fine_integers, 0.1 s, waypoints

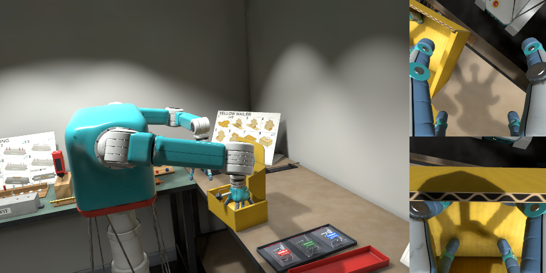R 436 -109 835, 0 0 -100, 56 83 0, 82, tips 0 -47 123, 47 0 123, 0 48 123, -46 0 123. L 376 90 946, 2 -18 -98, -99 13 -5, 126, tips 0 73 123, 72 0 123, 0 -73 123, -73 0 123. Base. Camera 27 -1158 1461, 26 93 -26, 95 -29 -8
43588,-10888,83516,9202,30009,29,8186,0,-4693,12333,4699,0,12306,0,4834,12316,-4577,0,12325,37625,8960,94551,19869,-22845,2357,12610,0,7307,12274,7209,0,12332,0,-7307,12304,-7268,0,12271,0,0,0

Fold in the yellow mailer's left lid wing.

43574,-10926,82581,9289,29989,-113,8226,0,-4655,12375,4666,0,12427,0,4997,12347,-5099,0,12331,43322,17368,94504,21711,-19435,3536,12610,0,7297,12279,7241,0,12320,0,-7299,12310,-7277,0,12270,1,6,-12
